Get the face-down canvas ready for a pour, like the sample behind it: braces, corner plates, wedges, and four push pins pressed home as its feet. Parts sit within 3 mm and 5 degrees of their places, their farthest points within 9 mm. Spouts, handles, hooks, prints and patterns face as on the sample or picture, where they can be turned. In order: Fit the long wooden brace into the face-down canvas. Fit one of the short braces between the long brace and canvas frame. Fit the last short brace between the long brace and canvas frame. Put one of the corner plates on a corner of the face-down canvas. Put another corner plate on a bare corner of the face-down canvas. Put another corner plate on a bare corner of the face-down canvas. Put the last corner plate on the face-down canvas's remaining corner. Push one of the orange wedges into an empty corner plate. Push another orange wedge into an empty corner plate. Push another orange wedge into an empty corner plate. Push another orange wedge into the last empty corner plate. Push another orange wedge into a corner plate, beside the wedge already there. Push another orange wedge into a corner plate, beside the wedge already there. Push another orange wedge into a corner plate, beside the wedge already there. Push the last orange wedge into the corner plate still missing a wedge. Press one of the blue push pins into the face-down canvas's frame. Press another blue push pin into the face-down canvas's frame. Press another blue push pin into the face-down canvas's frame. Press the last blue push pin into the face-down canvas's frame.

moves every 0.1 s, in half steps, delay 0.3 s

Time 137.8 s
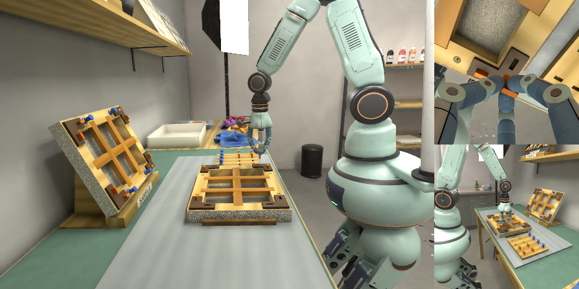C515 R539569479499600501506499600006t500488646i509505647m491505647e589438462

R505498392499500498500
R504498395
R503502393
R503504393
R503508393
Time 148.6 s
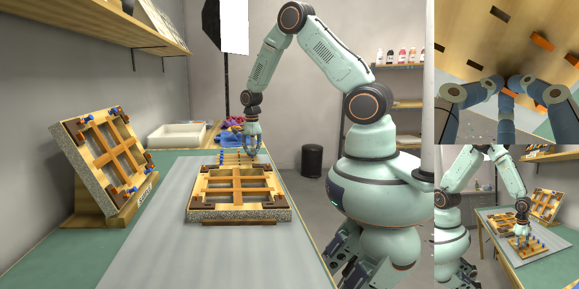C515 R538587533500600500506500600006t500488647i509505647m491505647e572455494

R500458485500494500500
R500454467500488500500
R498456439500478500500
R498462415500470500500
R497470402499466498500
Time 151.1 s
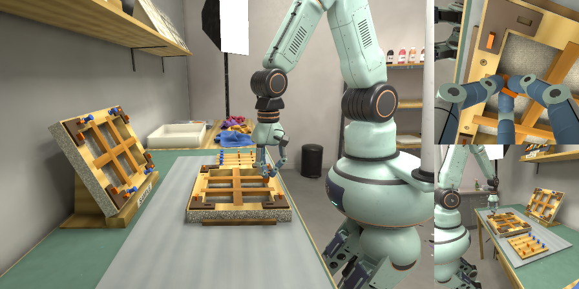C515 R534569422500600501403499523006t500488647i509505647m491505647e585439447

R499526478498492501500
R499516494
hold
hold
R500500500
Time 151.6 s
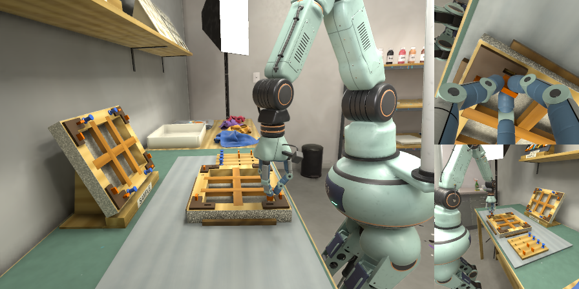C515 R534575408500600501400500506006t500488647i509505647m491505647e578444438

hold
R500504500495496498500
R499508503492494497500
R499510503495496498500
R500510500
R500512500
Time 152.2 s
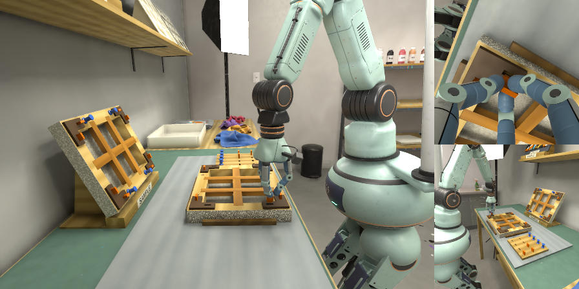C515 R534576408501600499400501505006t500488647i509505647m491505647e577444438

R500512500
R500512500
R500510500
R500506500
hold
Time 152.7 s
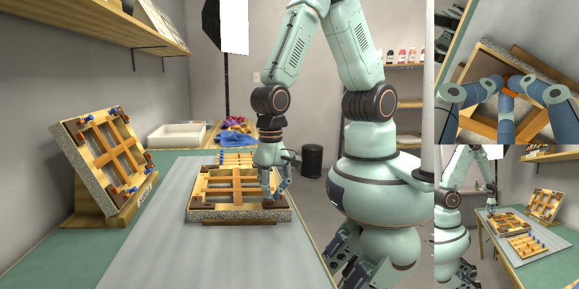C515 R533579408502600497400502503006t500488647i509505647m491505647e575446438

hold
R500502500t500500499i500500499m501500500
R500500500t500501500i499500500m501500500
R500490500503500501500t500498500i502501500m498501500
R500480500t500497500i503502500m497502500
R500474500504500503500t500497500
R500476500505500502500t500499500i502502500
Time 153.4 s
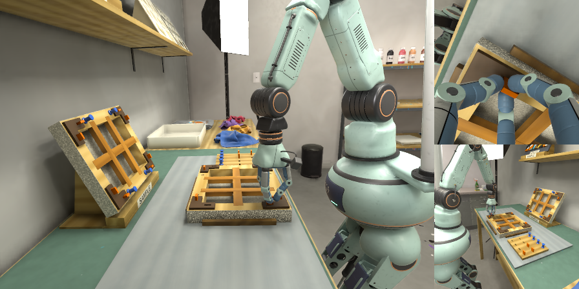C515 R533580408501600497400501503007t500488647i510505647m490505647e574446437

R499486498i501501500
R499496498
hold
hold
Rt500506500i495497500m505498500
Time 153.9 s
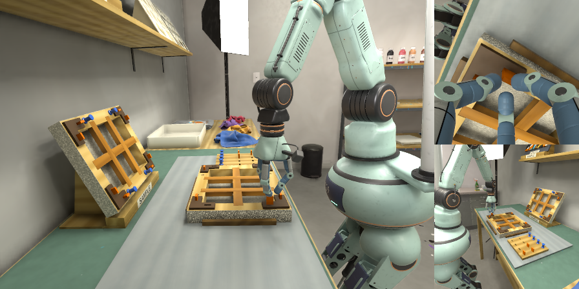C515 R533574408500600500400500503013t500485647i512507647m487507647e578444438

R498502501
R496504500t500506500i495497500m505497500
R496504500t500506500i495497500m505497500
R496504500t500502499i498499499m502499499
R496506500t500506497i493496496m507496496
R498512501t500505497i493496496m507496496
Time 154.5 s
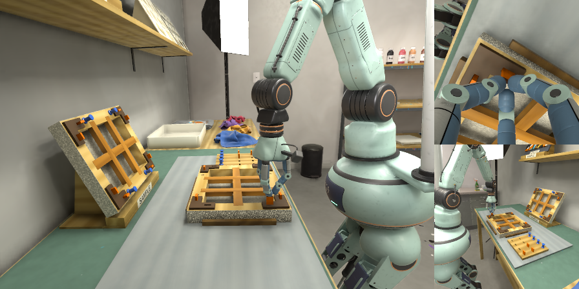C515 R533575408500600500400500503002t500492647i508505647m492504647e577444438

R500518500t500505498i494496497
R500524500t500506498i492495496m508495496
R500532500t500510495i487492492m513492492
R500536500t500511494i484490490m515490490
R500534500
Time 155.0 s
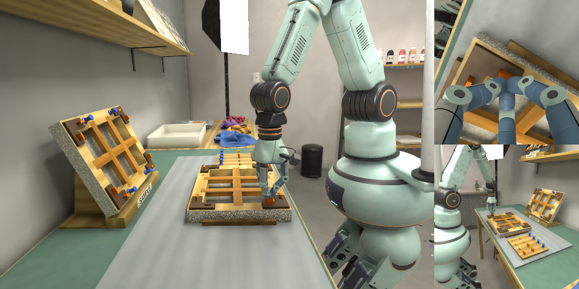C515 R532576408500600500400500503000t500494646i507504647m494504647e576445437

R500534500
R497532499m514491492
hold
R498530501
R500522500
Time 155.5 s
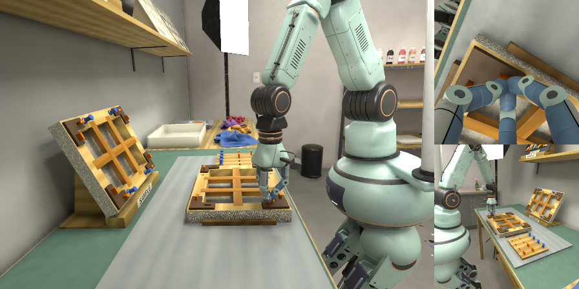C515 R532579408500600500400500503000t500495645i506504647m495505645e574446436

R500508500
R500488500
R500470500
R500464500m514491491
R500470500
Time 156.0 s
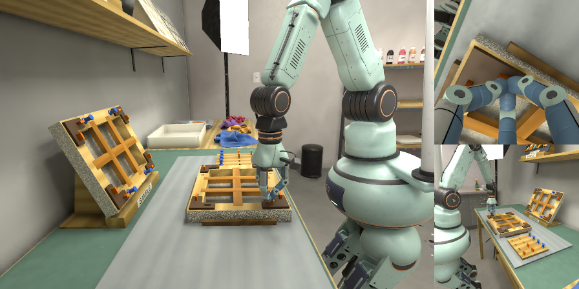C515 R532579408500600500400500503000t500495646i506504647m495504646e575446437

R500484500
Rt500512494
hold
R500500500
R498498501t500509496i488493493m511493494
